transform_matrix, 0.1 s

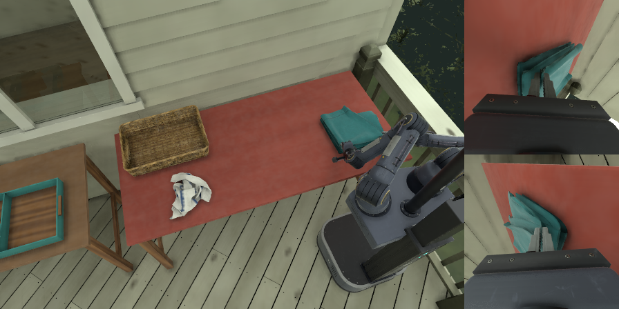R 431 -191 858, 73 21 -65, -65 -8 -76, 4. L 441 68 858, 76 -24 -61, 62 0 78, 7. Base. Camera -330 876 2403, 52 -11 -85, -31 -95 -7
right matrix: 0.208 -0.650 0.731 0.431 -0.975 -0.075 0.210 -0.191 -0.081 -0.756 -0.649 0.858; gripper: 0.004
left matrix: 0.186 0.624 0.759 0.441 0.972 -0.004 -0.235 0.068 -0.144 0.782 -0.607 0.858; gripper: 0.007
base: 0.000 0.000 0.000

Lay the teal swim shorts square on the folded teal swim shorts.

right matrix: 0.205 -0.689 0.695 0.427 -0.975 -0.078 0.209 -0.191 -0.090 -0.720 -0.688 0.857; gripper: 0.000
left matrix: 0.189 0.630 0.753 0.437 0.971 -0.007 -0.239 0.068 -0.145 0.777 -0.613 0.857; gripper: 0.004
